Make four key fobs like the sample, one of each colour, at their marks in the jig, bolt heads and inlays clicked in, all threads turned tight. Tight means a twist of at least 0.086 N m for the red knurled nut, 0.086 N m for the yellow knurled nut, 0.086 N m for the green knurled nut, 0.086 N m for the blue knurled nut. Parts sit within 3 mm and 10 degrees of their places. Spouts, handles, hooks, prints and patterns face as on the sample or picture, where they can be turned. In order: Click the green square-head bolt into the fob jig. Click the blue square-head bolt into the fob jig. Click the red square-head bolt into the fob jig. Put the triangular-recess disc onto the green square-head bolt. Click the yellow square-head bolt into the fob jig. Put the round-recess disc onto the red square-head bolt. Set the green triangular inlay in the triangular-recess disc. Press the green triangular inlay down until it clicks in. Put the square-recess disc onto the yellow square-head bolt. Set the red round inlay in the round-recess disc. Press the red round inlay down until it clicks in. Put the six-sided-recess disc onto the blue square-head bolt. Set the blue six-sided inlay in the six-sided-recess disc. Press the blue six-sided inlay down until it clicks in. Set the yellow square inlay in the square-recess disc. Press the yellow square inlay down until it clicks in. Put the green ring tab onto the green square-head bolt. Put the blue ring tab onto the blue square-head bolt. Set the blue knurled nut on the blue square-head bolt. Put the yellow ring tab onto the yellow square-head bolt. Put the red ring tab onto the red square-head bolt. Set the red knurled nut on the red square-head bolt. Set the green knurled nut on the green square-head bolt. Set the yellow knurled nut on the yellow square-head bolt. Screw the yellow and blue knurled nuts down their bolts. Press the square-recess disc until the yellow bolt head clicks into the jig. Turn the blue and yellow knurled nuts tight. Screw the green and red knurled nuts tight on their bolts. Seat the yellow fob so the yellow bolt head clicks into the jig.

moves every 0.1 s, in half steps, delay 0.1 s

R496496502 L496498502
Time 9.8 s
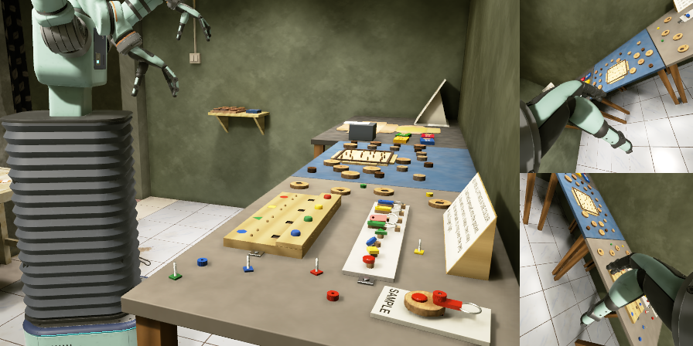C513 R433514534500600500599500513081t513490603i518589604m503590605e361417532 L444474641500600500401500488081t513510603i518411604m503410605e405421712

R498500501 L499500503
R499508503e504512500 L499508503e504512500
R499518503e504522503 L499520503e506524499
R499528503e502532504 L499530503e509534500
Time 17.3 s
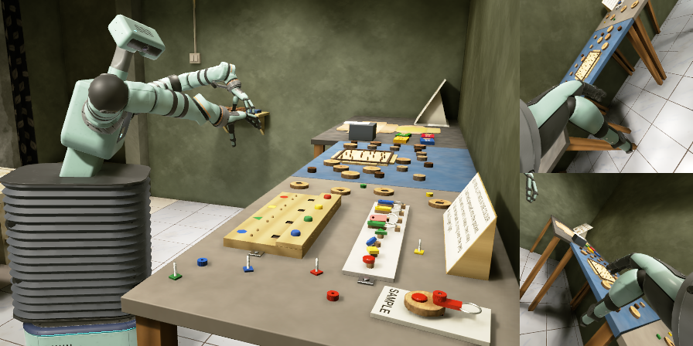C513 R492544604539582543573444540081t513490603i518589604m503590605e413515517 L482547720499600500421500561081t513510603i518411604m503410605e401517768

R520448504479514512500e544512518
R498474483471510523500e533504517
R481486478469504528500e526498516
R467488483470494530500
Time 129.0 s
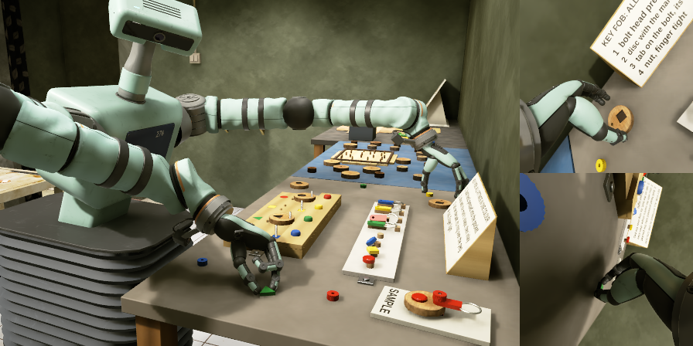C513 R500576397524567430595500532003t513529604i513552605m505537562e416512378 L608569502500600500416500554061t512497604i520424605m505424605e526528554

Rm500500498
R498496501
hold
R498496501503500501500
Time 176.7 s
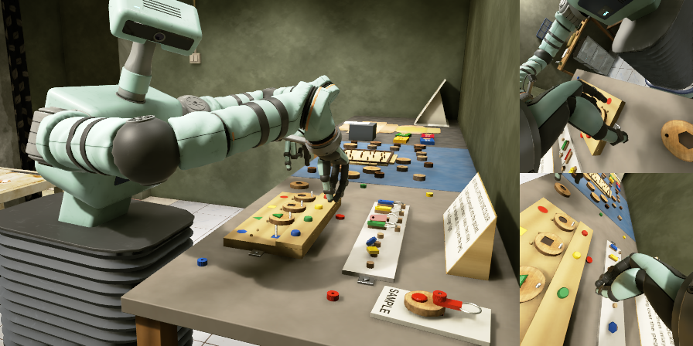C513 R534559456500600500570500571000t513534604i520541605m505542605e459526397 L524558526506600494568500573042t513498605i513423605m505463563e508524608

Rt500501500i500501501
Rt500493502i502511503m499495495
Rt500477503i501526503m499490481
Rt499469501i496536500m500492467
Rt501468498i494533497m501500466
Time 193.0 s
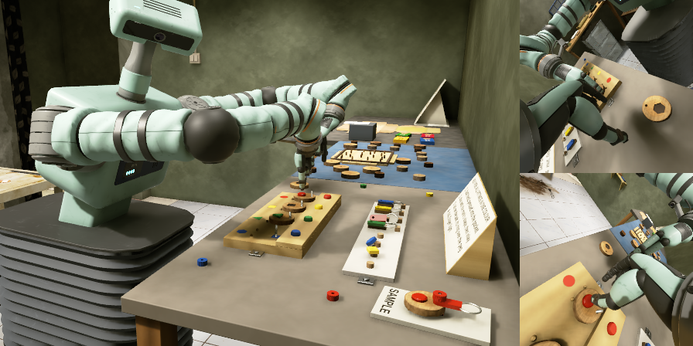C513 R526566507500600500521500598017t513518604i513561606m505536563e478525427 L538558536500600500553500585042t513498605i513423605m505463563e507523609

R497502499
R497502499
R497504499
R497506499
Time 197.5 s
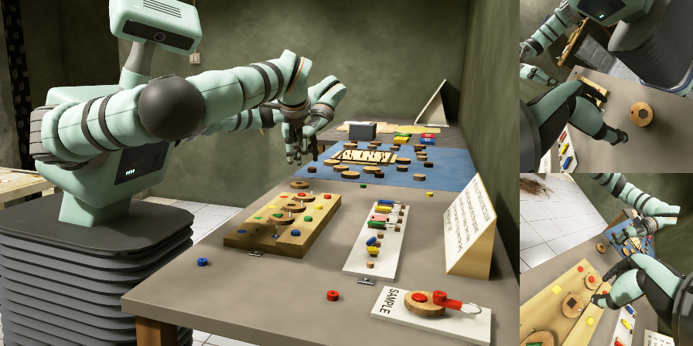C513 R516546483501600500530500596018t513518605i513561606m505536563e466513407 L532559542505600496567500575042t513498605i513423605m505463563e504535613

R460498399499518503500 L486520509496516497500
R458496400498518501500 L486522509496516497500
R458498400498520501500e417494443 L486520509496514497500
R460498399501520502500 L486520509498514496500
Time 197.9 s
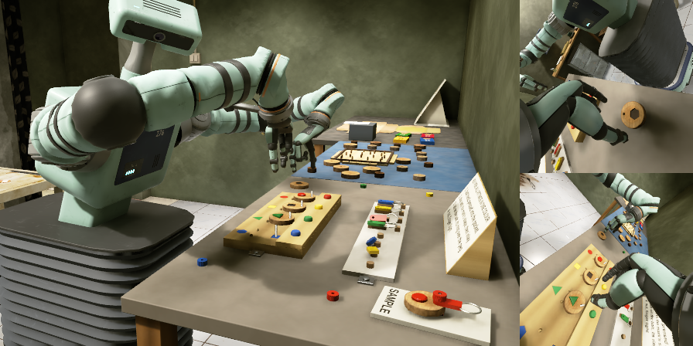C513 R507545459501600500545500589018t513518605i513561606m505536563e444512388 L529565544506599492576501565042t513498605i513423605m505463563e502539615

R461498401501520502500 L487518506498514496500
R461498401498520501500 L491514504496512497500
R460496399498520501500 L492510506497510499500
R458498400499518503500 L494506505499506498500
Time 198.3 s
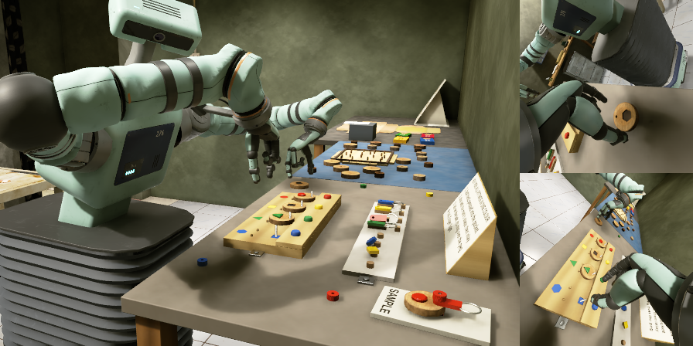C513 R500545440501600500557500582018t513518605i513561606m505536563e429512381 L528569545508599489581500558042t513498605i513423605m505463563e501541616

R460498399499520503500 L495502503
R461498401500520500500
R461498401500520500500
R462500403498520501500
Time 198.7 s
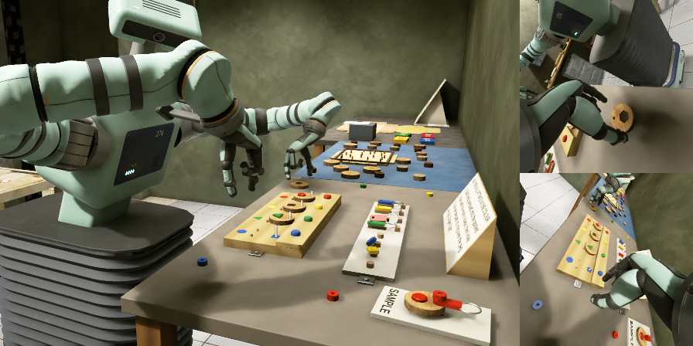C513 R491545418501600501568499573018t513518605i513561606m505536563e409511378 L527570545508599489582500557042t513498605i513423605m505463563e500542616

R465504415498518501500
R470510428498514501500
R479518452498510501500
R488522475500508500500
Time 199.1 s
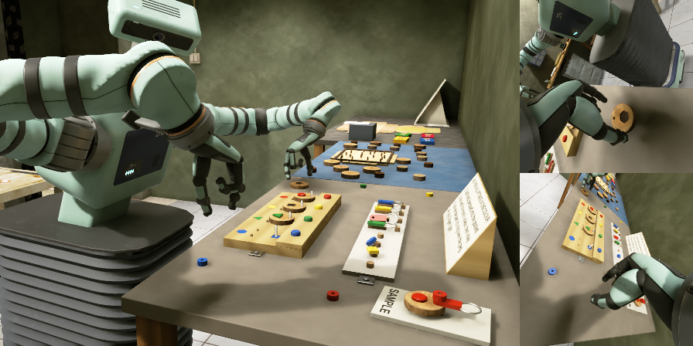C513 R484548400500600500577500564018t513518605i513561606m505536563e396510380 L527570545508599489582500557042t513498605i513423605m505463563e500542616

R495514489
L498498501
hold
hold
hold
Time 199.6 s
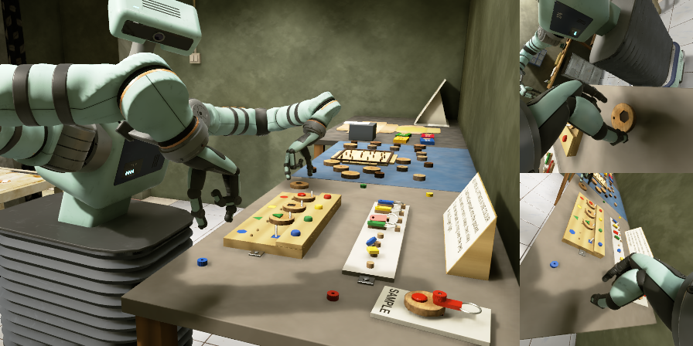C513 R483550398500600500578500562018t513518605i513561606m505536563e393509380 L527570545508599489582500557042t513498605i513423605m505463563e500542616

hold
R499496503 L499498503
hold
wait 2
L496504502
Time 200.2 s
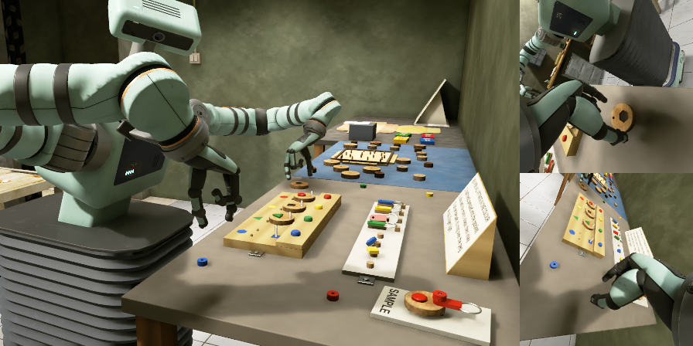C513 R483550398500600500578500562018t513518605i513561606m505536563e394510380 L527570545508599489582500557042t513498605i513423605m505463563e500542616

L496512502
L497518504500502500500
L497522504
L496518502
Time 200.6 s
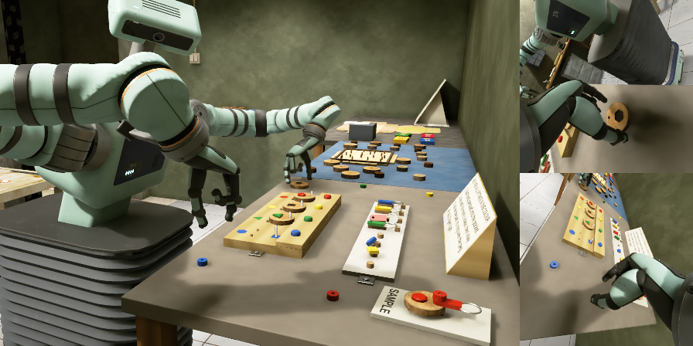C513 R483550398500600500578500562018t513518605i513561606m505536563e394510380 L527573546508599489583500556042t513498605i513423605m505463563e500543616

L498512501
hold
L498500501
Li500501500
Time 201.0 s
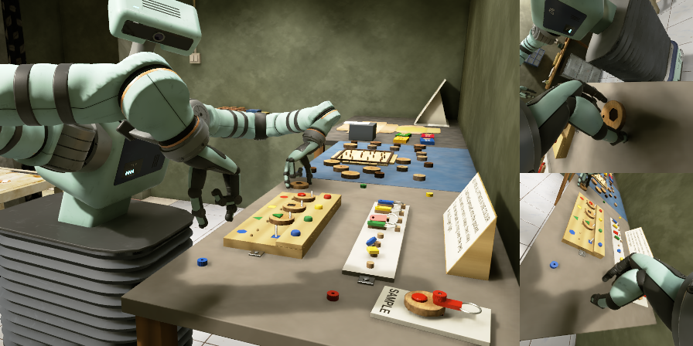C513 R483550398500600500578500562018t513518605i513561606m505536563e394509380 L527576546508599489583500556042t513499605i512424605m505463563e499545616

Lt500495500i500506500m500500499
Lt501490500i501511500m500500497
Lt501487500i501513500
Lt501488499i501512499m500500497
Lt500488499i501511499m500500497
Lt500488499i501512499
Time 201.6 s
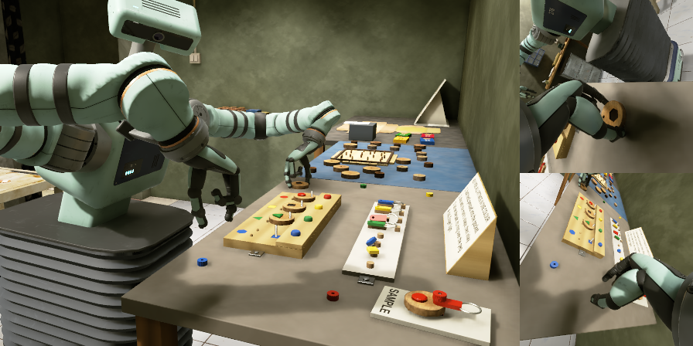C513 R483550398500600500578500562018t513518605i513561606m505536563e394510380 L527576546508599489583500556032t513491605i513431605m505463560e499545616

Lt500488499i501513499m500500497
Lt501488499
L498496501
L498480501500498500500m500500498
L496458497500492500500
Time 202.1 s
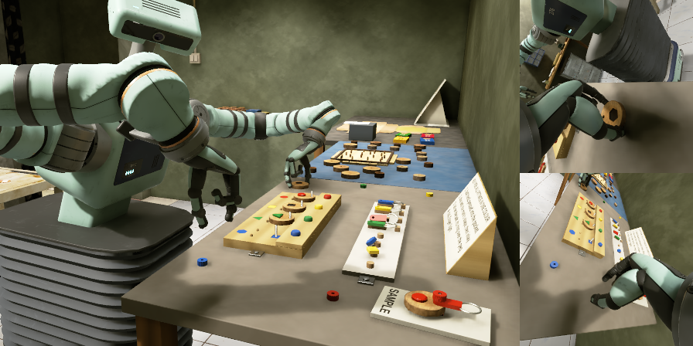C513 R483550398500600500578500562018t513518605i513561606m505536563e394510380 L527575546508599489583500556031t513491605i513431605m505463556e499545616

L491440482500484500500
L488432461500478500500m500499498
L483446437500474500500
L479466415497472499500
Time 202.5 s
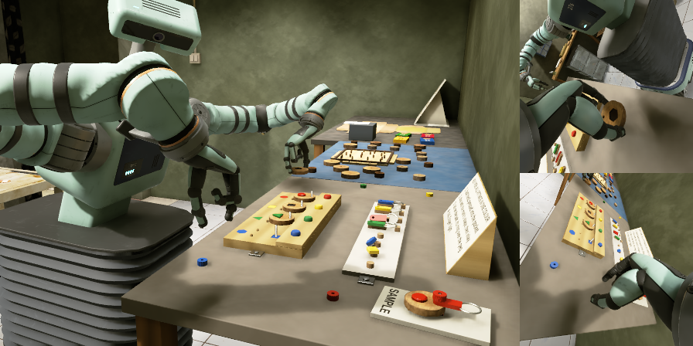C513 R483550398500600500578500562018t513518605i513561606m505536563e393509380 L525563539509599491574499567031t513491605i513431605m505463554e501539616

L475482403497470499500
L474492399498470501500
L474496399498470501500
L474498399497470499500e545522427
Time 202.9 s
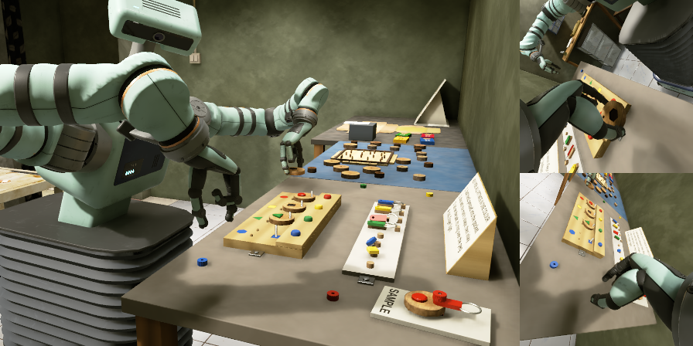C513 R483550398500600500578500562018t513518605i513561606m505536563e394510380 L520560518511599493557499582031t513491605i513431605m505462553e510541606

L474498399497470499500e541520420
L474498399497470499500e539512415
L472498400497470499500e536504409
L472498400497470499500e532500405
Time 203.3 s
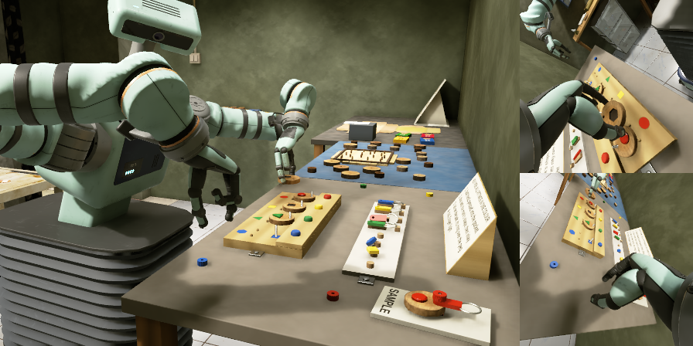C513 R483550398500600500578500562018t513518605i513561606m505536563e394510380 L514560494513599496535499594031t513491605i513431605m505462553e521543584

L474496399497470499500e525496399
L474498399499470498500e518492396
R497498504 L474498401499470498500e511490395
L474498401497470499500e502490394
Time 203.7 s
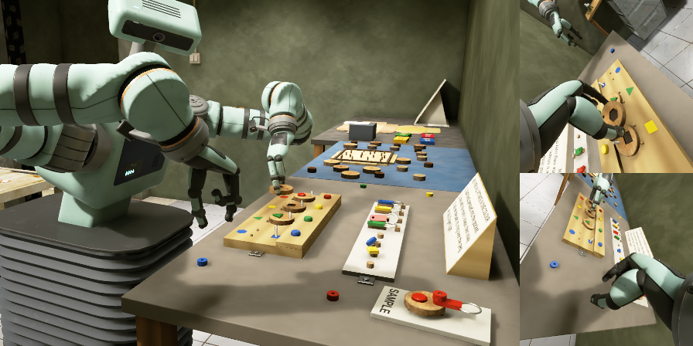C513 R483550398500600500578500562018t513518605i513561606m505536563e393509380 L510560474514599499515499599031t513491605i513431605m505462553e525541567

L474500399497470499500
L474502401497472499500
L478506413497474499500
L480512427499476498500
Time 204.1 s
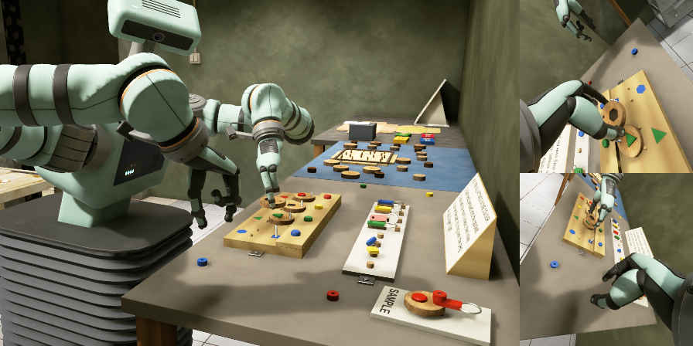C513 R483551398500600500578500562018t513518605i513561606m505536563e393509380 L504561452513599502494499600031t513491605i513431605m505462553e524537544

L485518452499482498500
L492522475497488499500
L498514492
hold
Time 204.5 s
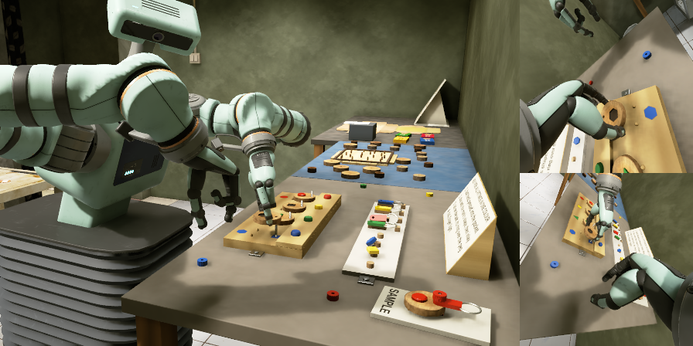C513 R483551398500600500578500562018t513518605i513561606m505536563e393509380 L502565443513599503482500598031t513491605i513431605m505462553e520536532

hold
hold
L498498501
L497500499
L498502501
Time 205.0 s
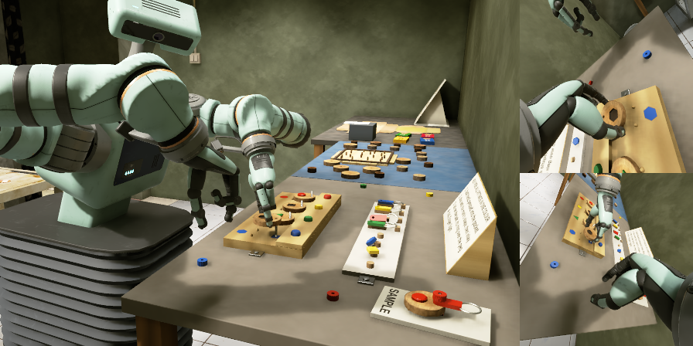C513 R483550398500600500578500562018t513518605i513561606m505536563e393509380 L502565443513599503482500598031t513491605i513431605m505462553e520537532

L499502503
L499502503
L499504503
hold
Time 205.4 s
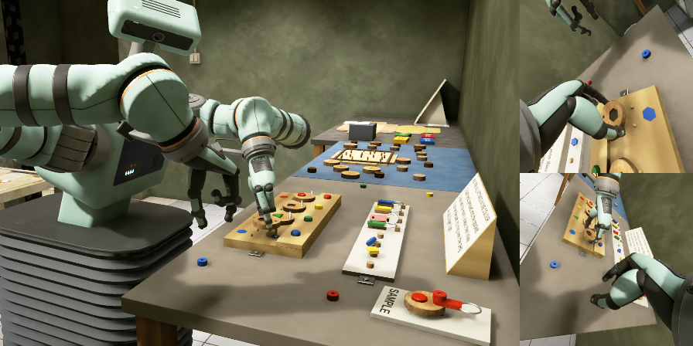C513 R483550398500600500578500562018t513518605i513561606m505536563e393509380 L502567442513599503482500598031t513491605i513431605m505462553e520538531

hold
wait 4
L500496504
hold
hold
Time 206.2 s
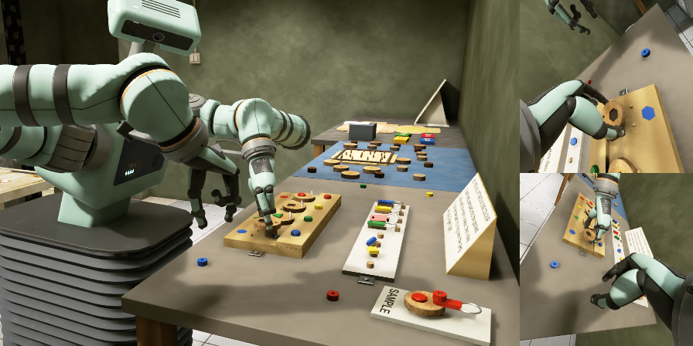C513 R483550398500600500578500562018t513518605i513561606m505536563e393509380 L502567443514599503482500598031t513491605i513431605m505462553e520538532

hold
L498500501
L498504501
L499506503
L497508504
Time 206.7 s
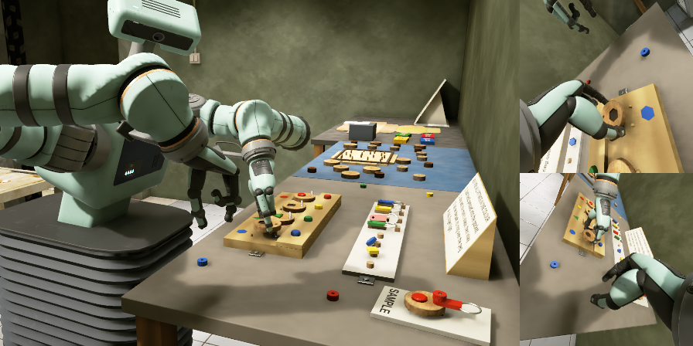C513 R483550398500600500578500562018t513518605i513561606m505536563e393509380 L502568442514599503482500598031t513491605i513431605m505462553e520539532

L497510504
L499510503
L499506503
L499504503
